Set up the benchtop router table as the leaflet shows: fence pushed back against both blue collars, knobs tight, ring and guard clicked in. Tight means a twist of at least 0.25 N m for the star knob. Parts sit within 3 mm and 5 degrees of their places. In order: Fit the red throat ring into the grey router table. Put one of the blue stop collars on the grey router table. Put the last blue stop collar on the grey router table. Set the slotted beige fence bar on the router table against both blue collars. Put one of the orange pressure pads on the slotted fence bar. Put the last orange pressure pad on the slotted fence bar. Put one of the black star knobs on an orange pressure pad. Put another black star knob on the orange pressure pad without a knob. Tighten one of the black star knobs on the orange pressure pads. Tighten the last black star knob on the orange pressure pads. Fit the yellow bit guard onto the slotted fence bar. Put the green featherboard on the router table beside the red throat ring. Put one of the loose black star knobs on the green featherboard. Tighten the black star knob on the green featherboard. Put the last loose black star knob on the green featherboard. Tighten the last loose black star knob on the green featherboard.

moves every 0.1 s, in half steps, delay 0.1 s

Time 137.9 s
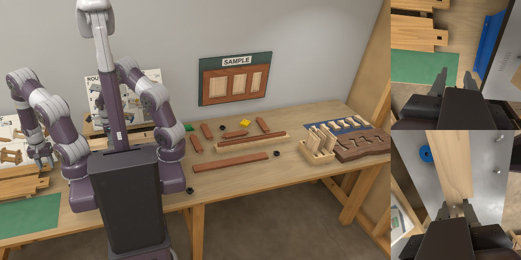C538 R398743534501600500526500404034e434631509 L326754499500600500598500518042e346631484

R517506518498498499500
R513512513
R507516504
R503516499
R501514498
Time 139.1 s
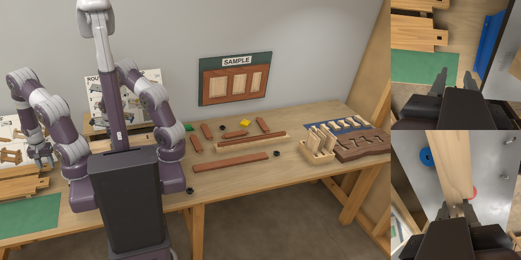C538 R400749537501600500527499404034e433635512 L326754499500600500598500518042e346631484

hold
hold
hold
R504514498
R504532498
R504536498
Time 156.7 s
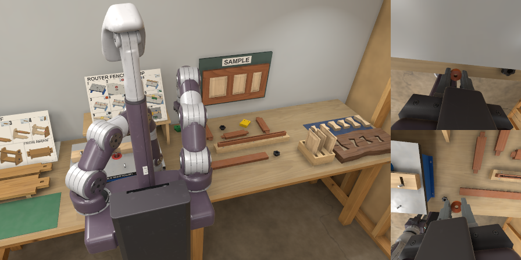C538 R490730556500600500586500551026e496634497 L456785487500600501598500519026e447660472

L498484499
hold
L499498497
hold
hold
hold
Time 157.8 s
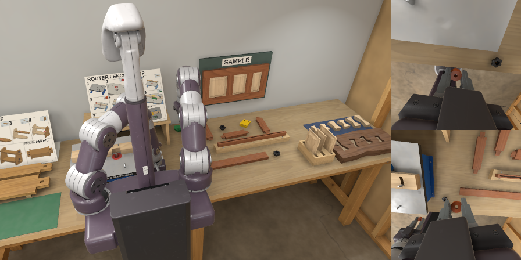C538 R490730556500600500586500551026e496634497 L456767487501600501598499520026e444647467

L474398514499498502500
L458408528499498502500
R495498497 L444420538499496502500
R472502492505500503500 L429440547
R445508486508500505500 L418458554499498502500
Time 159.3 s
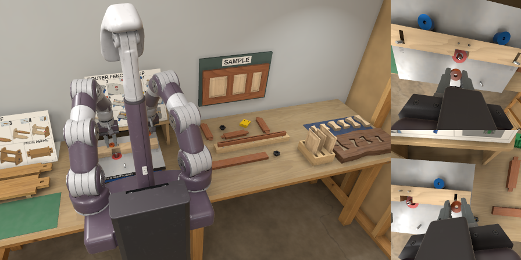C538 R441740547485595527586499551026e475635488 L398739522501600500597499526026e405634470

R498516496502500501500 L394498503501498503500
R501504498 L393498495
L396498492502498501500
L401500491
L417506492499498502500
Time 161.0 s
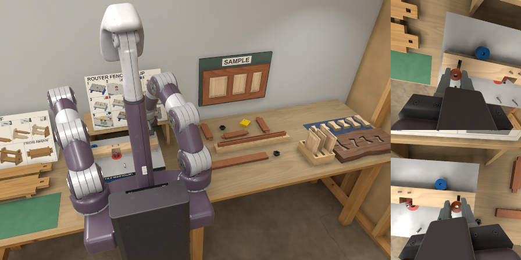C538 R440743546485595528586499551026e473637488 L358744522500600501596500529026e382643472

L504498498
R501498498
hold
hold
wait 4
R504508493 L509506494
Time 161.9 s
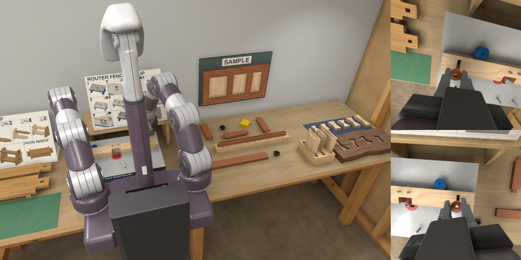C538 R440743546485595528586499551026e473637488 L358744522500600501596500529026e382643472

R508520488 L514514490499500497500
R507522490 L510518492
R503520495 L505518496
R501520498 L503520499
R501520498 L501520498
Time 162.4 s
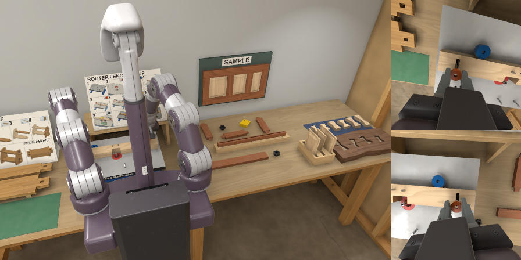C538 R441748545485595528586499551026e473639490 L360748521501600500596499529026e382645473

R501520498 L501522498
R501520498 L501520498
R501512498 L501512498
hold
hold
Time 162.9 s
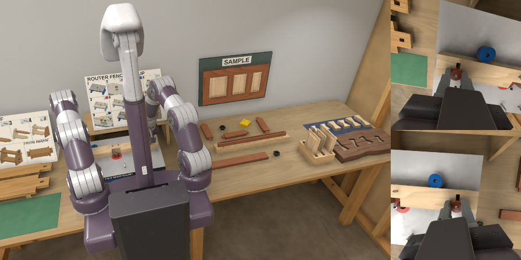C538 R441753545485595528586499551026e471642492 L359754521501600500596499529026e381648475

R503500499502500501516 L504498498500500500516
hold
R502498497 L501498498
hold
R501494498 L501494498
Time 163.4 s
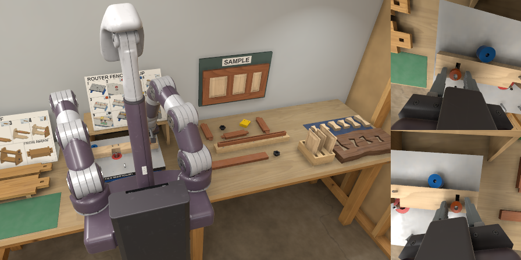C538 R441754545484595528586499551042e472642492 L360754521501600500596499529042e381648475

R504472500 L504474498
R512446500498500499500 L506450494500496500500
R538432508498496496500 L515428484500488500500
R564434520499492494514 L530420469500476500500
R587458528499488494500 L548434452500460500500
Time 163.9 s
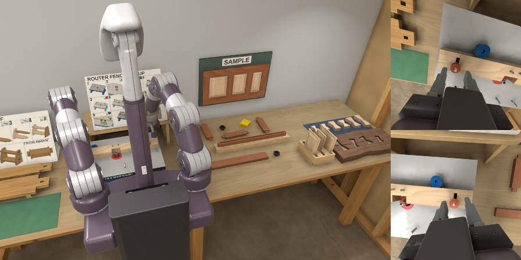C538 R444744546485595528586498552042e475636489 L361744519501600501595499533042e384642471

R601482535497486493500 L562454438498448499514
R608496536495486492500 L566476431498442499500
R608500536495486492500 L567492429498440499500
R607500533497486493500 L568500427498440499500
R609498530497486493500 L569500426499440497500
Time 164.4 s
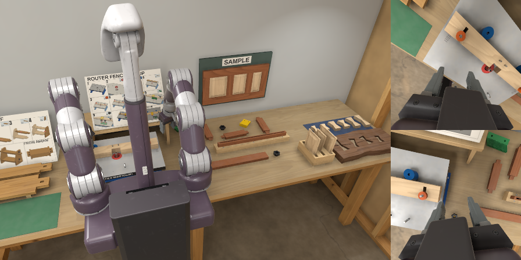C538 R470739555487596523578496562056e489634492 L376734504500600501570499572056e394626458

R613500521498486492500 L572498432499440497500
R613500513498486492500 L574498441499440497500
R613500506497486491500 L580500457499438497500
R614500500495486492500 L586502474498438496500
R613500495497486493500 L586506492498440496500
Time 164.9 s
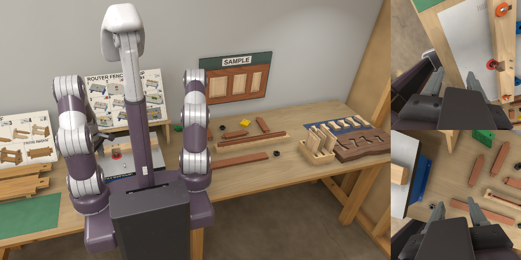C538 R500739559490598518569494572056e504636496 L395734487500600501520499598056e404620448

R612500485495484492500 L583512504498440499500
R611500476495484492500 L568526506499442497500
R609502471495486492500 L548540503499446497500
R607506467495486492500 L526548500501452498500
R604514465495484492500 L513548499501462498500
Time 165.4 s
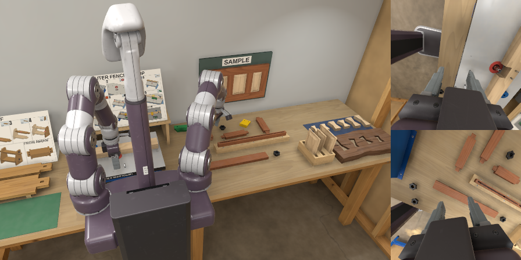C538 R530739555492599512558494582056e519638495 L414740488499600499466500594056e413622452

R599534464495482492500 L504542498501472498500
R590554468494480491500 L501530498501480498500
R574574474494480491500 L499516497501490498500
R556588479493482493500
R536598485494484494500
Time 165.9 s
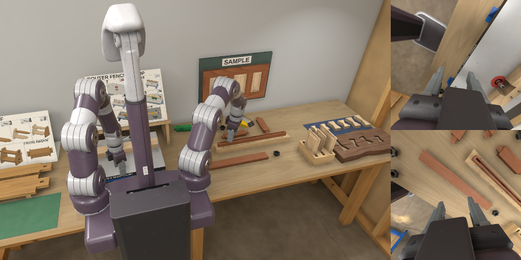C538 R555751547495600506542496591056e532647497 L416749488500600500445500583056e414628459

R518600490495484492500
R506588494497486493500
R500574496498490496500
R499554497498494496500
R499536497499494497500
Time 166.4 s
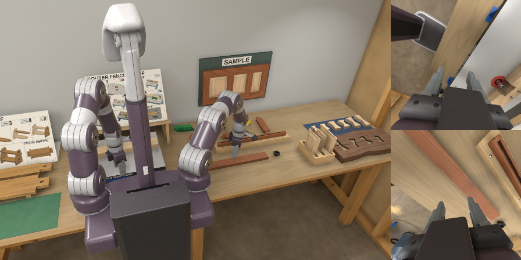C538 R560775545498600501530500595056e538665503 L416749488500600500445500583056e414628459

R499518497
hold
hold
hold
hold
hold
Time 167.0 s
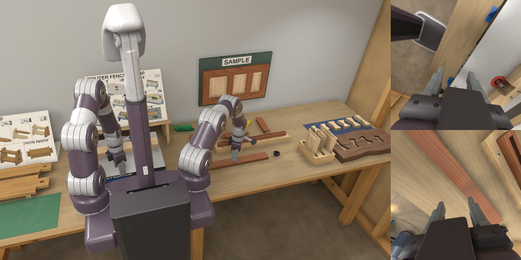C538 R560781544499600500527500596056e538670504 L416749488500600500445500583056e414628459

R497496498 L497498498
R495496497 L495498497
hold
L498500496
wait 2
B501494500
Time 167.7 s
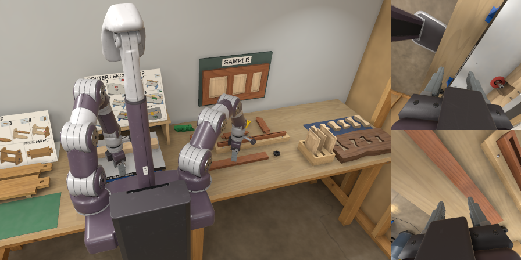C538 R560781544500600500527500596056e538669504 L415749488500600500445500583056e413628459

B502485500
B503474500
B505464500
B506455500
B507448500
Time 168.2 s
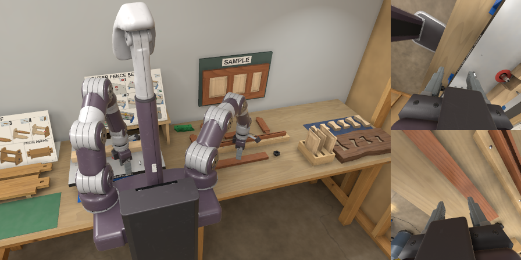C538 R568780548500600500527500596056e547669508 L424749491501600500445500583056e423628463

B508443501
B508440501
B508438500
B508439500
B508442500
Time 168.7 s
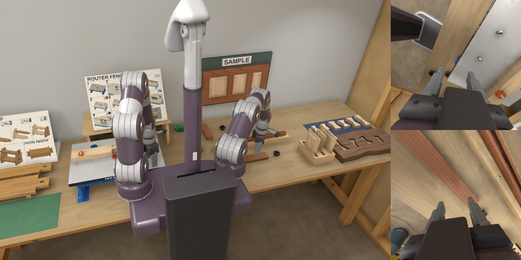C538 R598781561500600500527500596056e576669521 L453749504500600500445500583056e452628475

B507446500
B506452501
B505461501
B504471500
B503481500
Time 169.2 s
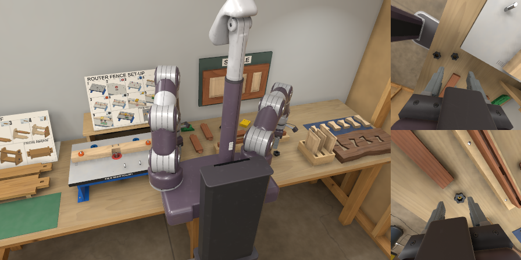C538 R624781572499600500527500596056e601669532 L479749515500600500445500583056e477628486

B501491500
hold
hold
hold
hold
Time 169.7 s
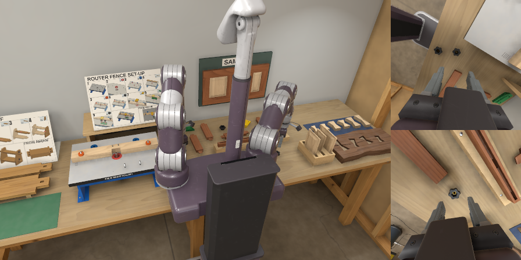C538 R627780574500600500527500596056e606669534 L483749516500600500445500583056e482628488

hold
hold
hold
hold
R499504494 L498520496
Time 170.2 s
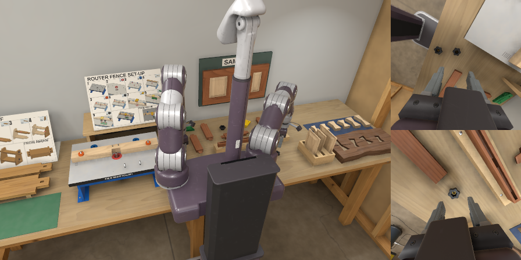C538 R628781574499600500527500596056e606669534 L484749517500600500445500583056e482628488

R501512491 L500544496
R501514491 L502570497
R502510494 L502584497
R500506496 L500588496
R498500496 L499582494
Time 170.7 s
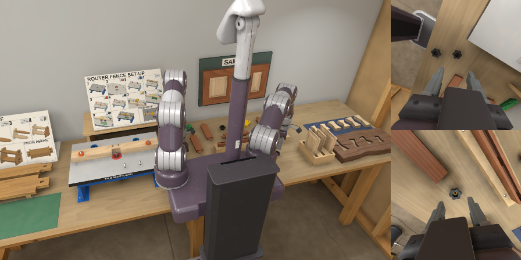C538 R628784572499600500527500596056e607671534 L484763516500600499445501583056e483639497

L500570493
L499556494
L500540496
L499526497
L498514499
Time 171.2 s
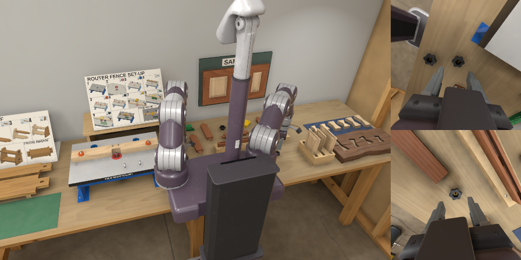C538 R628784572500600500527500596056e607671534 L484781516500600499445501583056e483655506

hold
hold
L499498497
hold
hold
R499514497499500497500 L491514499500498500500
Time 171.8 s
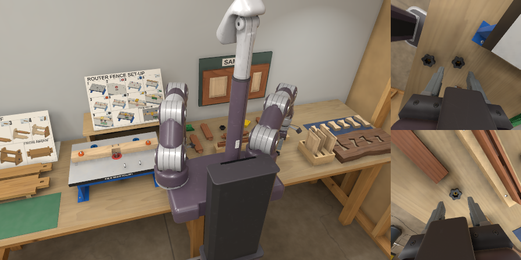C538 R628784572499600500527500596056e607671534 L484783516500600500445500583056e484656507

R498534496 L484532499
R497550498 L487548499
R498556499 L494556498e494556527
R501548498 L497550498503500499500
R501536498 L499536497
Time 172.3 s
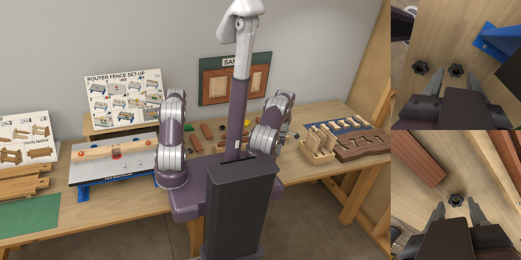C538 R628796572500600499527500596056e607680535 L482794516500600499444501583056e482666511

R499524497 L499524497
R498516496 L499518497
R499506497 L499510497
L498502499
R498498499 L498498499
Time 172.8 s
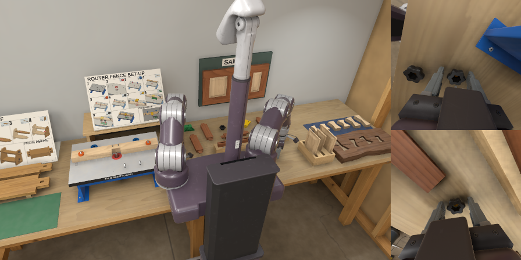C538 R628801572501600500527500596056e607687535 L482800516500600500444500583056e482673513

hold
R499498497500500500460 L499498497500500500460
R499498497500500500460 L498498499500500500460
R499498497500500500460 L498498499500500500460
R498496499500500500490 L499500497500500500490
R498494499500500500490 L499496497500500500490
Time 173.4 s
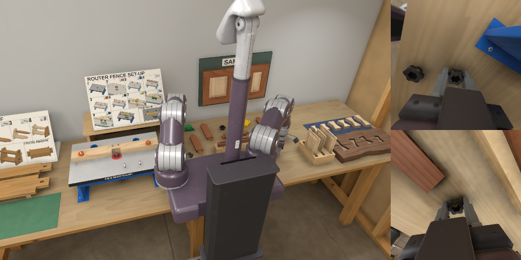C538 R628801572500600500527500596035e607687536 L482800516500600500444500583035e482673513

R499482497500500500490 L499484497500500500490
R498468496 L498468499
R498450496 L499452497
R498436496 L499440497
R498432496500500500500 L498436496
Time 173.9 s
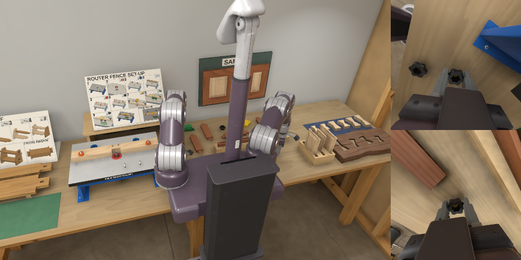C538 R628795572501600500527500596035e607681535 L482794516500600500444500583035e482666512

R498438496 L497440498
R497452498 L498454499
R498468499 L499468497
R498482499 L499482497
R499492497 L499494497
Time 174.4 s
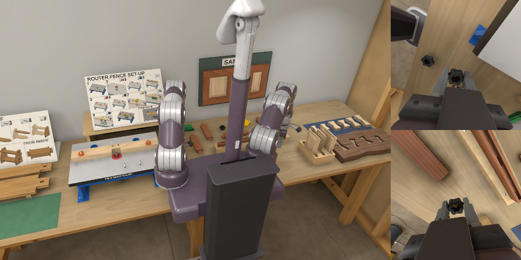C538 R628781572501600500527500596035e606669533 L482780516500600500444500583035e481653507

hold
hold
R474490495500490500500 L498474499501494498500
R446484491500478500500 L498446499501486498500
R422476485500468500500 L498420496500480500500
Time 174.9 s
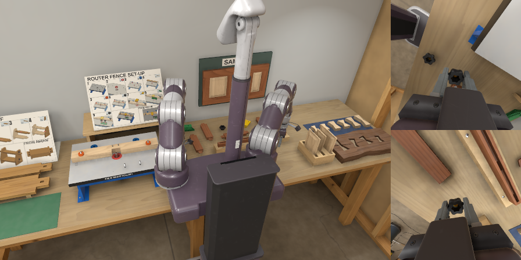C538 R625780572501600500522500598035e605667533 L482776516500600501441499581035e481651505

R405470484500462500500 L496402495498476499500
R398468484500458500500 L491394499498474499500
R397470483499456502500 L486396503498472499500
R395470482499454502500 L471400512497468501500
R394468484499454502500 L455408521499464502500
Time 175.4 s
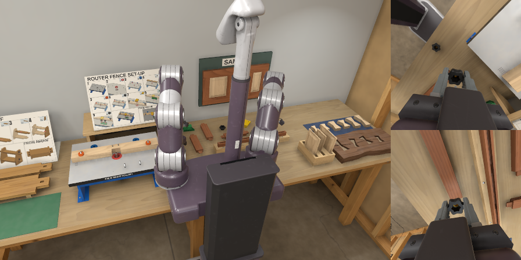C538 R599772569501600500484500599035e590656533 L480749517501600501424500565035e480630491

R394468484499456502500 L434428531499464502500
R394470484499456502500 L419448541499466502500
R394470484499454502500 L409468546499468502500
R395470485499454502500 L405484548499470502500
R395468485499456502500 L405494548500472500500
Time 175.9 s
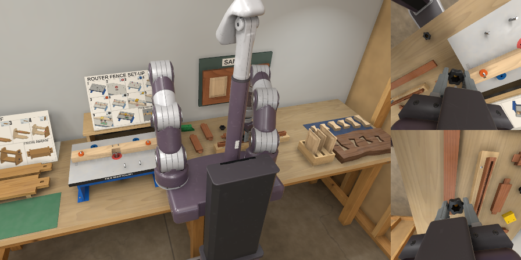C538 R571764565501600500445501583035e572647530 L461735528501600500407501538035e471623484

R394468484499456502500 L403498547502472501500
R395468482499456502500 L400498537501472503500
R397468483499456502500 L397498524501472503500
R397468483498456503500 L393500507501472503500
R394468484498456503500 L392500490501472503500
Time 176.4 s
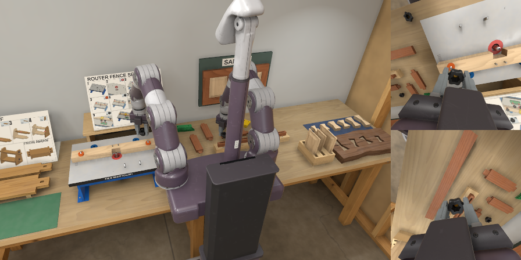C538 R543756562502600500416501554035e555641524 L434734538502600500401502513035e458630491

R394468484499456502500 L399498475501474503500
R397468483499454502500 L406500468501474503500
R398468484499454502500 L421506468501476503500
R398470484499456502500 L440514475501480503500
R403470485499458502500 L465520484499486502500
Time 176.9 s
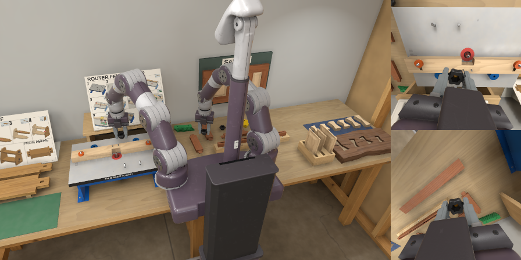C538 R514748558502600500401502515035e541639518 L410735532501600500401501489035e444634489

R409472486501460503500 L485522493499490502500
R421476489501466503500 L499516497
R437480490499472502500
R452482490499478502500
R464486493501482503500
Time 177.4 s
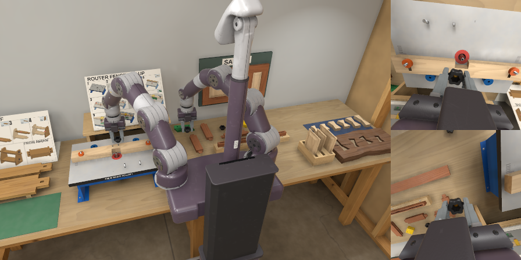C538 R493742556501600500401501483035e530641514 L406740531500600500401500483035e441638490

R481492497
R494496498
hold
hold
hold
hold
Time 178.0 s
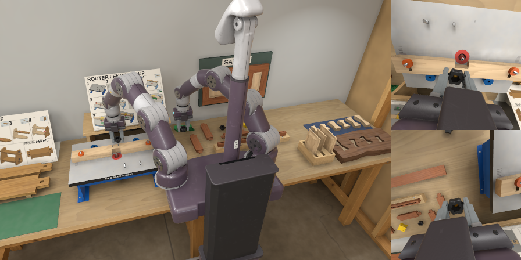C538 R489741555501600500403501478035e528642514 L406740531500600500401500484035e441638490

R506498499 L503496499
R507498500 L506496499
hold
hold
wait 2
B500506500
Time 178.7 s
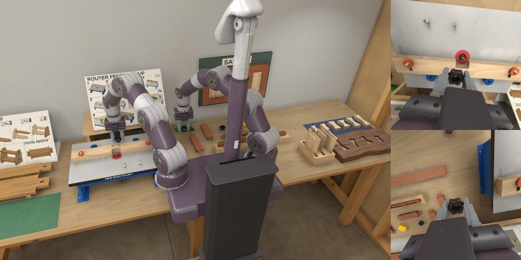C538 R489741556501600500403501478035e528642514 L407739531500600500401500484035e441638490

B499518500
B499531500
B499542500
B499550499
B499556499
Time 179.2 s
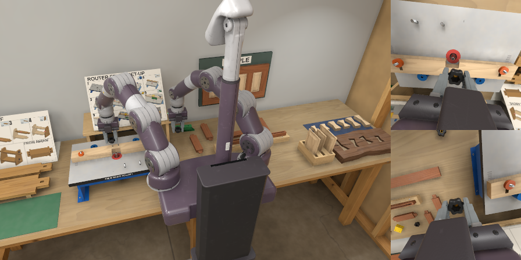C538 R479741552500600500403500478035e516642510 L396739528500600500401500484035e430638486

B498557500
B498555500
B499549500
B499540500
B499529500
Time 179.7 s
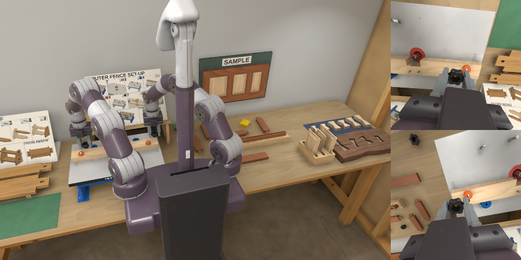C538 R449741543501600500403501478035e488642502 L367740519500600500401500484035e402637478

B500516499
hold
hold
hold
hold
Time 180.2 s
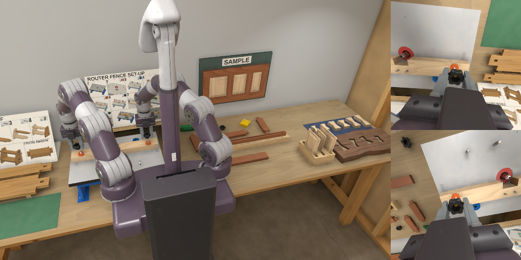C538 R443741542500600500402500478035e481642500 L360739518500600500401500484035e395637476

hold
hold
hold
hold
hold
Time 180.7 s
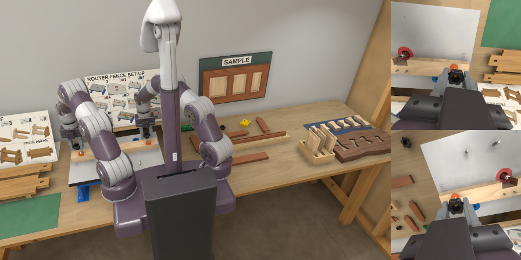C538 R442741541501600500402501478035e481642499 L359740517500600500401500484035e394638476

hold
R502506501 L503508502
R505514503500502500500 L506516506500502500500
R507514504 L507514507
R505508503 L508510505502502501500
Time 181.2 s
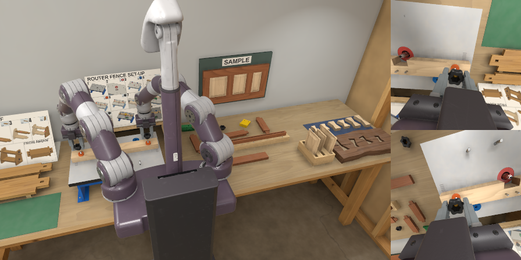C538 R442743542501600500402501478035e481643500 L360741518500600500401500484035e394639477

R504502500 L507504500502502501500
R503500499 L504500498
hold
hold
L503498499
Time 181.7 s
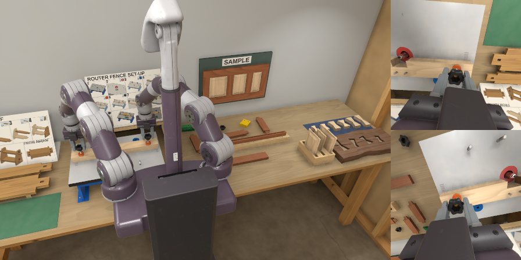C538 R443744542501600500402501479035e480644501 L361743519500600500401500486035e394640478

hold
hold
R504498498
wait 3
R500508504 L498506503
R496516509501500503500 L495514508
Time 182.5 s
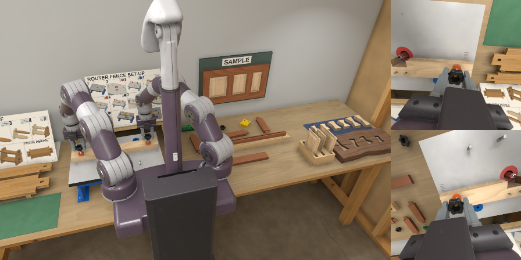C538 R443744543501600500402501479035e480644501 L361743519500600500401500486035e394640478

R497516508 L496516507
R502512501 L501512503500500500500
R504512498 L504510498
R502512497 L505510496
R502510497 L502510497
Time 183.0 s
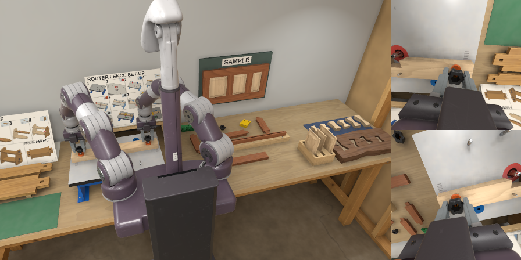C538 R442749544500600500402500479035e479647503 L360748521500600500401500486035e392643480

R503510499 L501510498
hold
hold
R504504498500544500500 L501504498500544500500
R504504498497588501500 L501504498499588502500
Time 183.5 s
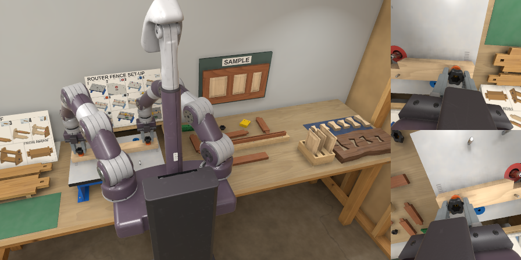C538 R442750544500600500401500483035e479648503 L360749521500600500401500490035e392645480

R504504498497606501500 L501504498499604502500
R504504498497606501500 L501504498499606502500
R504504498497606501500 L501502498499606502500
R504504498497606501500 L501502498499606502500
R504504498496606502500 L503502499499606502500
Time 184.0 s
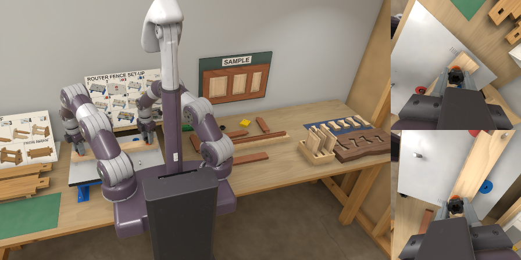C538 R442750544500600501430500572035e479648503 L360749521501600501435500576035e392645480

R502504497498606503500 L503502499498606503500
R502504497498606503500 L503502499498606503500
R502504497498606503500 L504502498501606503500
R502504497498606503500 L504502498501606503500
R502504497498606503500 L504502498500606504500
